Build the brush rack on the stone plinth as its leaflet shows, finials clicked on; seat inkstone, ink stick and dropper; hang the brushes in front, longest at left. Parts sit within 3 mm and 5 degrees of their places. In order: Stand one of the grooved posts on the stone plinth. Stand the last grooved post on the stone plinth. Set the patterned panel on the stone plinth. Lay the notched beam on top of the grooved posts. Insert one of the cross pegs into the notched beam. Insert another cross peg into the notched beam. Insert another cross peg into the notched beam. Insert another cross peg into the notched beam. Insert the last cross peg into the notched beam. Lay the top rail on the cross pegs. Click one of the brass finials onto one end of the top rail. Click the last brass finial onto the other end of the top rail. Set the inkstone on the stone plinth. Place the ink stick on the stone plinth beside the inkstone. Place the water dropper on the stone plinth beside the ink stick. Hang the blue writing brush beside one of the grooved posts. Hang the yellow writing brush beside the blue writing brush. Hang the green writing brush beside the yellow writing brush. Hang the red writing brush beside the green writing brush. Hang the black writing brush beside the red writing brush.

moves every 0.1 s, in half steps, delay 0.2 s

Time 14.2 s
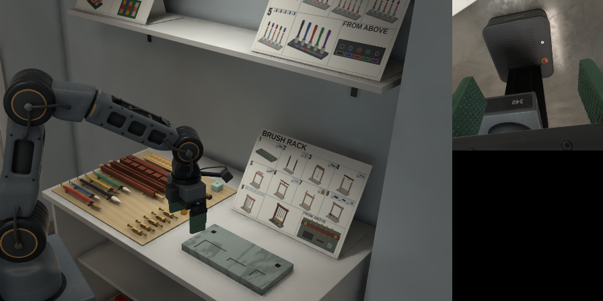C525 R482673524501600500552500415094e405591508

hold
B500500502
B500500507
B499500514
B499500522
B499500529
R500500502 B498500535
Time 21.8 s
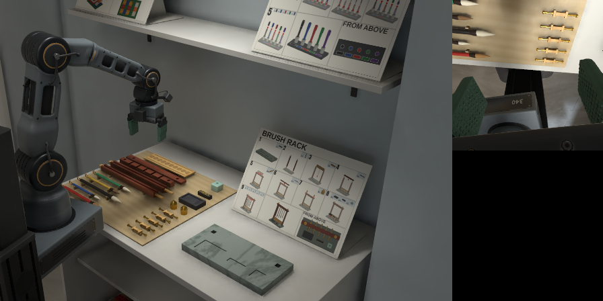C525 R443673647501600500591500458094e388591592

R479552537500466500460
R476554540500462500463
R476554540500462500500
R478554540500462500500
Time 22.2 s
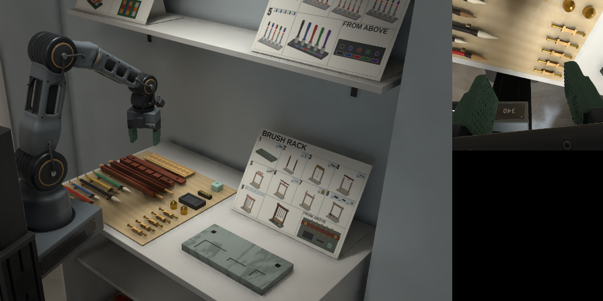C525 R439682654501600500597499478064e391592598

R478554540500462500500
R476554540502462502500
R476554540502462502500
R478552540502464500500
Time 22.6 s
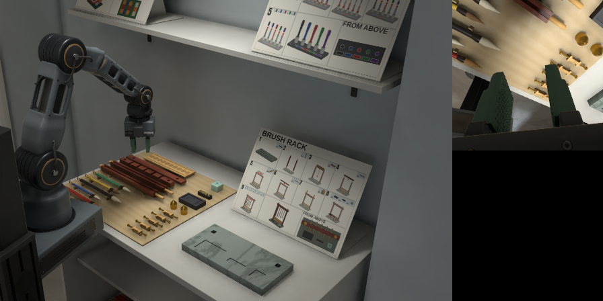C525 R435694663501600499600499506036e395595607

R480552539502462500500
R479554537502462500500
R481556535500462500500
R481554535500462500500
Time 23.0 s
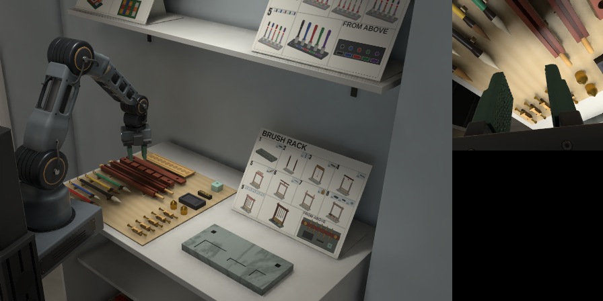C525 R429707672500600501593500537036e398602619

R482554531502462500500
R484556529502464500500
R487560522500466500500
R490562518500472500500
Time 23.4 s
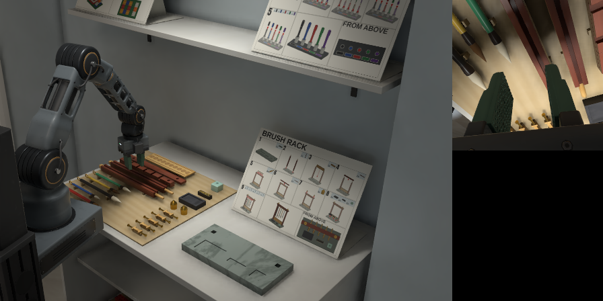C525 R426717679500600501581500559036e399607626

R495554509500482500500
R499540504500492500500
R500522500
hold
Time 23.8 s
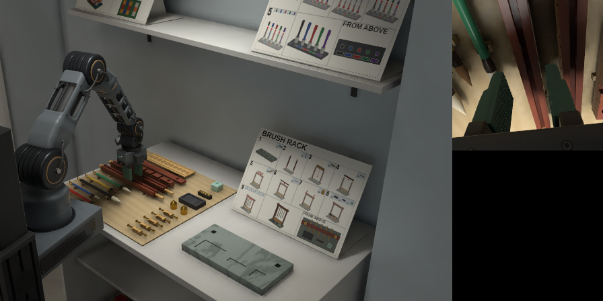C525 R424730683500600500567500574036e401615634

hold
hold
R500514502
R502528502
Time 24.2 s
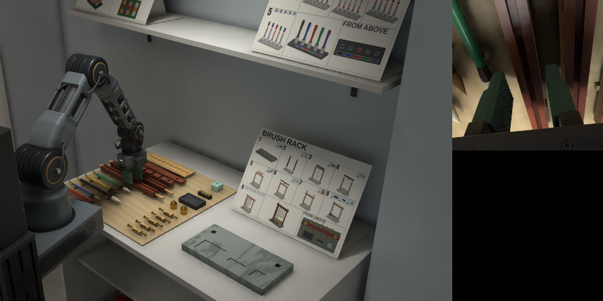C525 R424733683500600500566500575036e402617636

R502534502
R502530500
R500518500
hold
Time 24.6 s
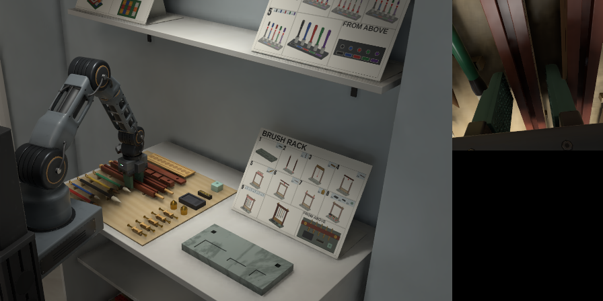C525 R424739683500600500566500575036e403621639

hold
R500500500500500500464
R500500500
hold
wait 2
